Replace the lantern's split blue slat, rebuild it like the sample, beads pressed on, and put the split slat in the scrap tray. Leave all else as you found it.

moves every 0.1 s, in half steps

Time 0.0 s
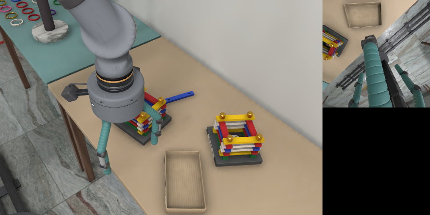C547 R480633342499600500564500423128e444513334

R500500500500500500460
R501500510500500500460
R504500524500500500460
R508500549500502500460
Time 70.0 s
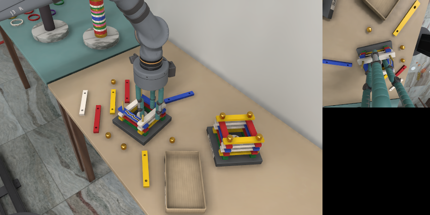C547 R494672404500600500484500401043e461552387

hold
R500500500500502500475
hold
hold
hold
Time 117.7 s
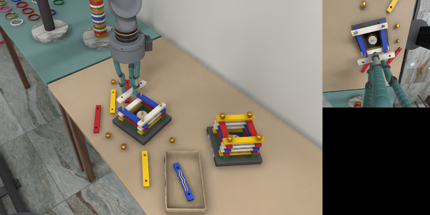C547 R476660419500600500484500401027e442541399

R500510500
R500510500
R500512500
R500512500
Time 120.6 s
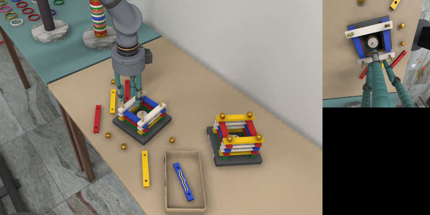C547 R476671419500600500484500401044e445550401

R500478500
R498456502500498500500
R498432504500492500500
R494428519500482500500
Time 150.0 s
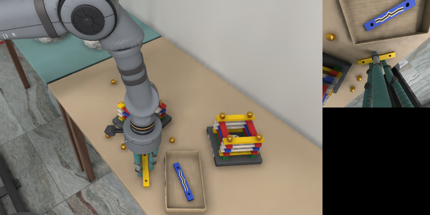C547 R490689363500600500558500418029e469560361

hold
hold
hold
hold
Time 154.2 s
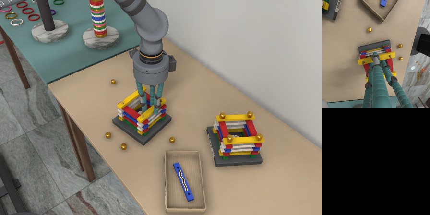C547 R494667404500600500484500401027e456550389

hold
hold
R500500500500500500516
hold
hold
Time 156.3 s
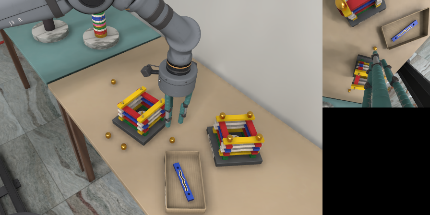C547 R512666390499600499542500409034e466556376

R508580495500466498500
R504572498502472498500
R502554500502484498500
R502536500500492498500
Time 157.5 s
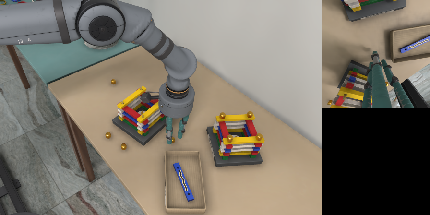C547 R512684390500600500557499418034e469572376

R500530500
R500524500
R500514500
R500506500
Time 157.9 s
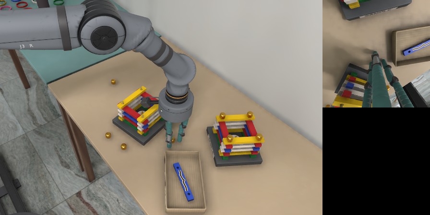C547 R512689390500600500557499418034e469577375

hold
hold
R500500502500500502476
hold
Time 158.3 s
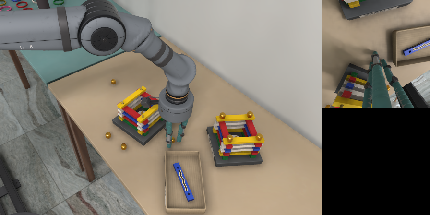C547 R512689390500600500557500418030e469578375

hold
hold
hold
hold
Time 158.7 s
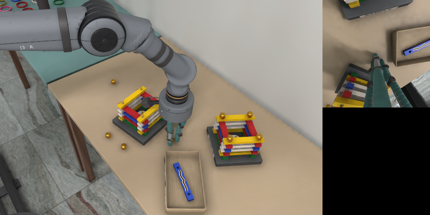C547 R512689390500600500557500418018e469578375

hold
hold
hold
hold
R500488500
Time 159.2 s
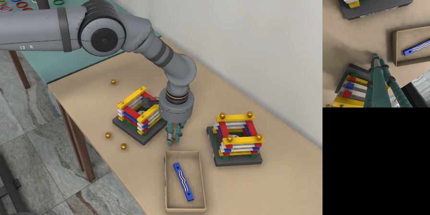C547 R512689390500600500557500418018e469578375

R500470500
R498444502
R497424506500500500500
R492412519
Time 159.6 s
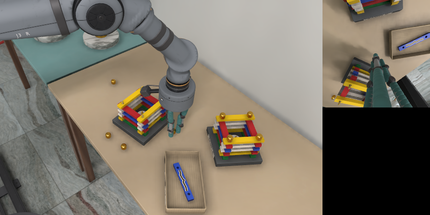C547 R512675391501600500557500418018e468567376

R485410531
R476420548
R469436563
R464456573
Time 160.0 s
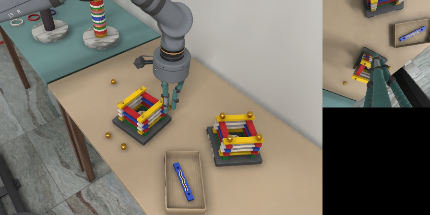C547 R507659403501600500557500418018e463552382

R464476573
R476496554
R488512527
R497514508
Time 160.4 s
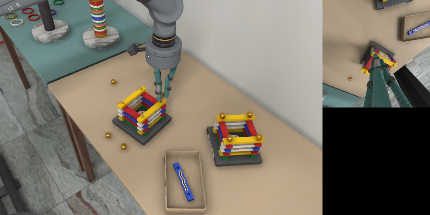C547 R502659412500600499557499418018e459552389

R500508502
hold
hold
hold
hold
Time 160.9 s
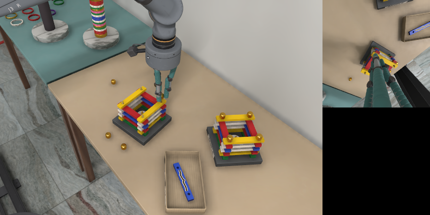C547 R502660412500600500557500418018e459552390

R502504500
R502508500
R500510500
R500510500
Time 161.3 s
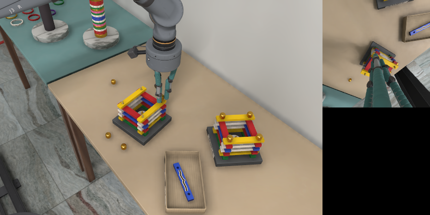C547 R502661412500600500557500418018e459554390

R500510500
R500510500
R500510500
R500508500
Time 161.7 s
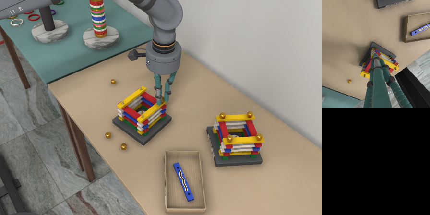C547 R502663412500600500557500418018e460555390

hold
R500502500
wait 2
R500506500
R500510500
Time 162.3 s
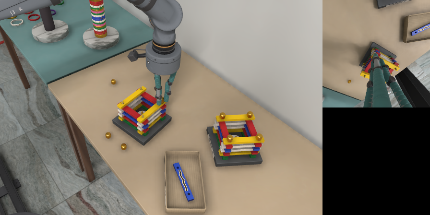C547 R502664412500600500557500418018e460556390

R500514500
R500520500
R500524500
R500528500
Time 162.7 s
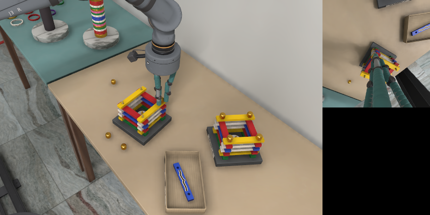C547 R502664412501600500557500418018e460556390

hold
hold
R500522500
R500518500
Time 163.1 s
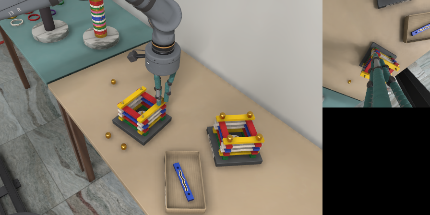C547 R502664412501600500557500418017e460556390

R500512500
R500506500
R500500500
R500496500
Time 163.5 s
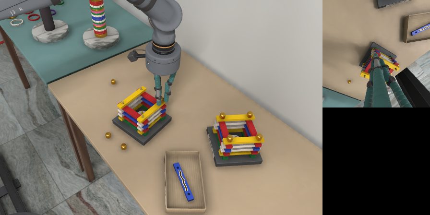C547 R502664412500600500557500418018e460556390

hold
hold
R500500500
hold
hold
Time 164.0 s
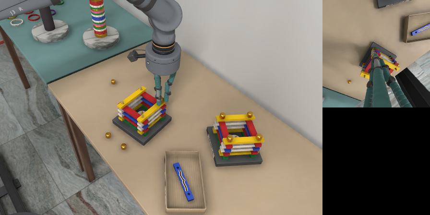C547 R502664412500600500557500418018e460556390

hold
R500500500500500500515
hold
hold
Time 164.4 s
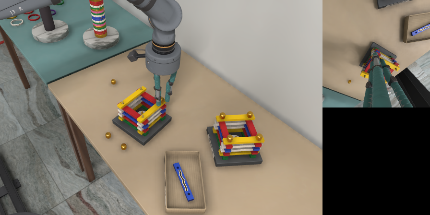C547 R502664412500600500557500418028e460555390

hold
hold
hold
R500494500
R500480500
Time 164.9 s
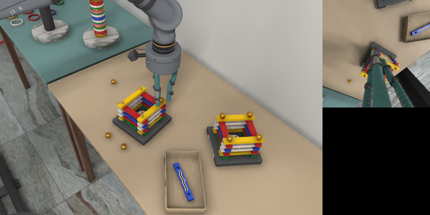C547 R502663412500600500557500418033e460555390

R496462502
R489444511
R474444526
R450468550
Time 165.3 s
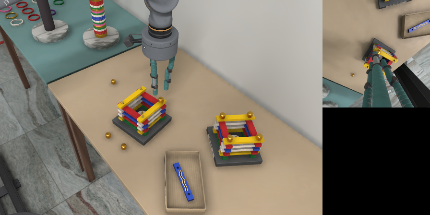C547 R498652416501600500557500418033e456547391

R432492570
R426500576
R426500574
R426500574
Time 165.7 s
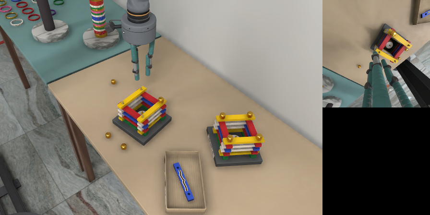C547 R482652432501600500557500418033e446543401

R426502574
R428508574
R428514572
R430524572
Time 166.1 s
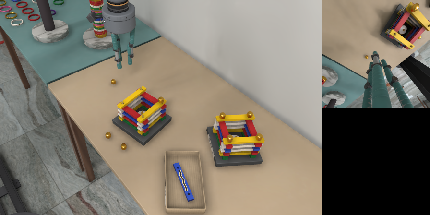C547 R466654449500600499557499418033e436544413

R437538565
R445560557
R459576544
R476588526
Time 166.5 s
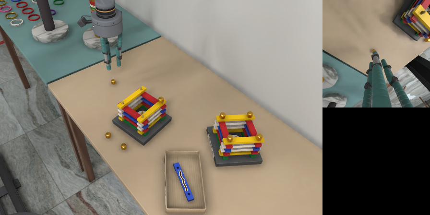C547 R455668460500600499557499418033e429554423

R491586511
R498566502
R502542500
R502522500
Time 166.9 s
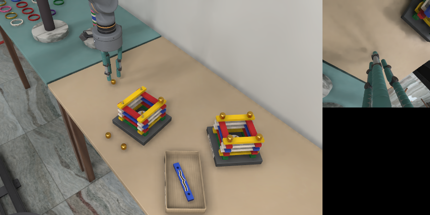C547 R454681460500600499557499418033e429566425

hold
hold
R502500500
hold
hold
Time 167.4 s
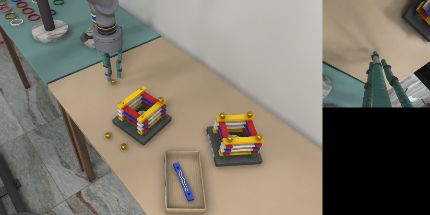C547 R454682460500600500557500418033e429567425

R500510500
R498520500
R498528500
R500530500
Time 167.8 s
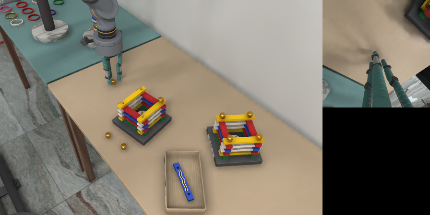C547 R454686460500600500557499418033e429571426

R502524502
R500516500
hold
hold
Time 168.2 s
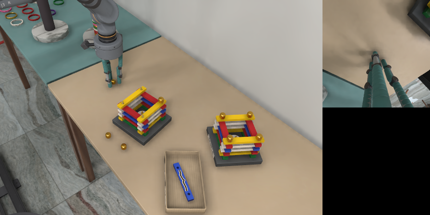C547 R454689460500600500557499418033e429575426

hold
R500500500500500502476
hold
R502500500
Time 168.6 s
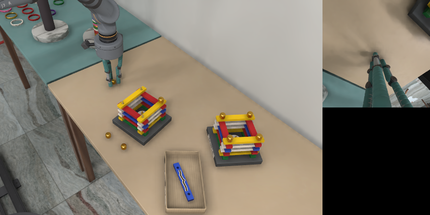C547 R454689460500600500557500418022e430575425

hold
hold
hold
hold
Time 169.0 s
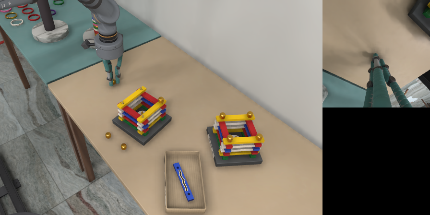C547 R454689460499600500557500418018e430575425

hold
hold
hold
R500486500
R500466500
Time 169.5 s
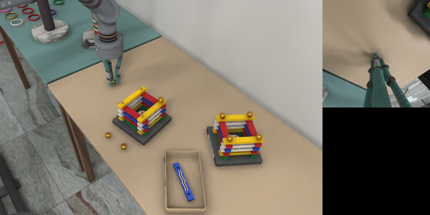C547 R454688460500600500557500418017e430574425

R506436496
R511416485500500500500
R524408470
R537412457
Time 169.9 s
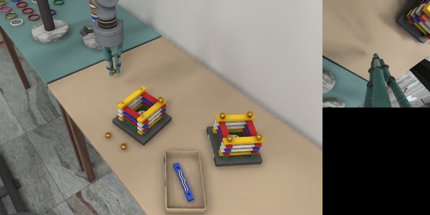C547 R457671457500600501558500418017e431557422

R549428444
R560446431
R568464424
R570476422
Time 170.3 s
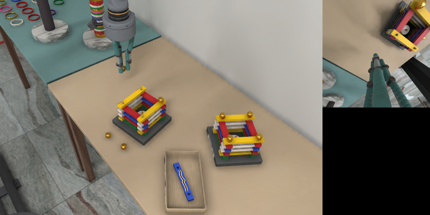C547 R470659443500600501558501418017e439546411

R570488420
R568496424
R548508446
R528514470
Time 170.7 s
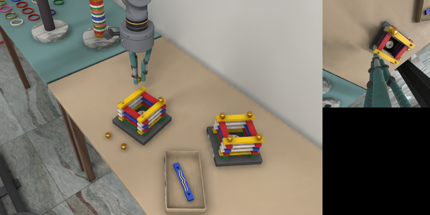C547 R483658428499600501557501418017e448545401

R513514489
R504508498
hold
hold
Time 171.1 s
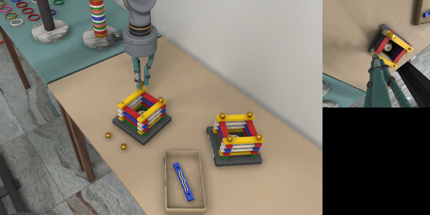C547 R485660426500600500558500418017e449547400

hold
hold
R498504500
R498506500
R498510500
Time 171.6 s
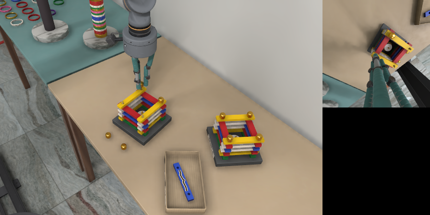C547 R484660426500600500557500418017e449547400

R500510500
R502510502
R502510502
R500510500
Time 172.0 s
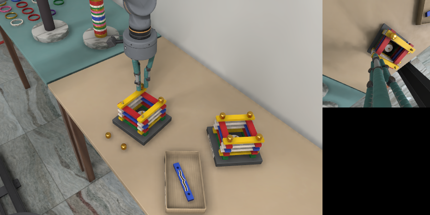C547 R485662426500600500557500418017e450549401

R498510500
R498506500
hold
hold
R498506500
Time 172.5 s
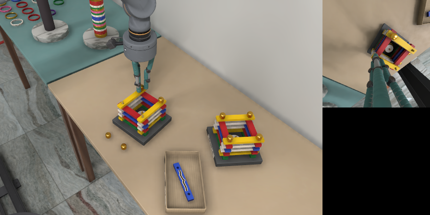C547 R485664426500600500557500418017e450549401

R498510500
R500514500
R500520500
R500524500
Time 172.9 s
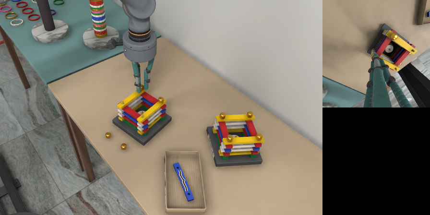C547 R485664426500600500557500418017e450550401

R498526500
R498528500
hold
hold
R498520500
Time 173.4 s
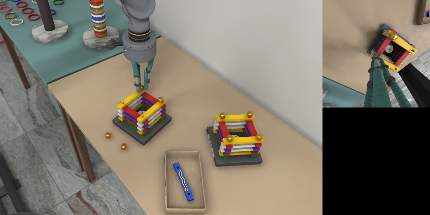C547 R485664426501600501557500418017e450550401

R498512500
R498504500
R498498500
hold
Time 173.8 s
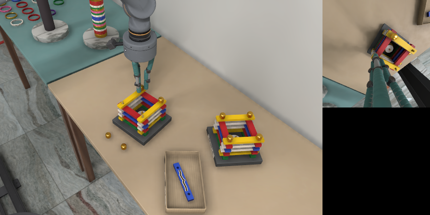C547 R485664426500600500557500418017e450549401

R498496500500500500500
hold
hold
R500500500500500500500
hold
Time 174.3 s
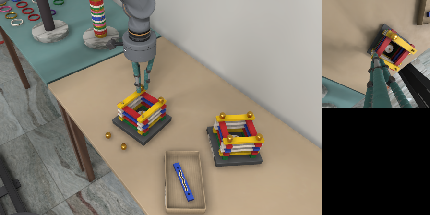C547 R485664426501600500557500418017e450549401

hold
hold
R500500500500500500516
hold
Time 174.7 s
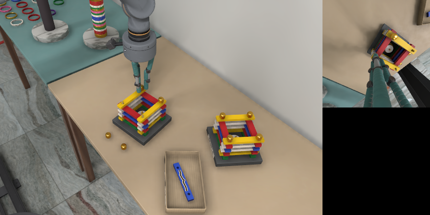C547 R485664426501600500557499418019e450549401

hold
R500500500
hold
R500488500500500502500
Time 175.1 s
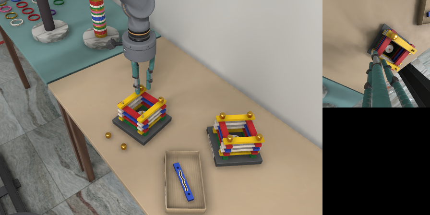C547 R485664426501600500557500418034e450549401

R498472500
R495452492
R487440483
R468456458
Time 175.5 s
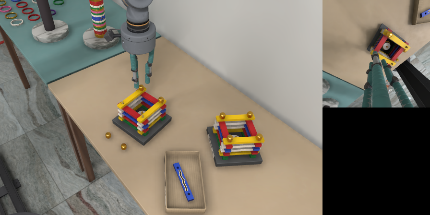C547 R483655425500600500557500418034e448541399

R446480432
R437498419
R437502419
R437514421
